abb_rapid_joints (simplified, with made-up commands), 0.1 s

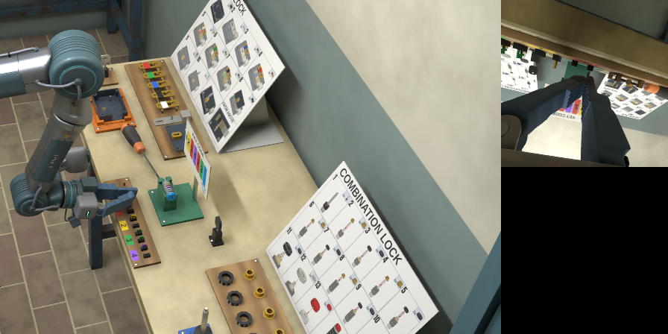R joints 1 73 130 -7 -98 -3, 560 23 42, 96 11 -27, -11 99 0, 0. Torso joints 311. Camera 309 -1339 1515, 27 67 -69, 96 -25 12
MoveAbsJ [0.7,72.8,130.2,-6.9,-97.6,-2.9], v10, fine, tool0;
g_MoveTo 0.5;
Set_torso [311.5];

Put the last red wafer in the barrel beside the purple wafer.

MoveAbsJ [1.3,67.7,132.5,-7.5,-94.7,-2.5], v300, fine, tool0;
g_MoveTo 0.0;
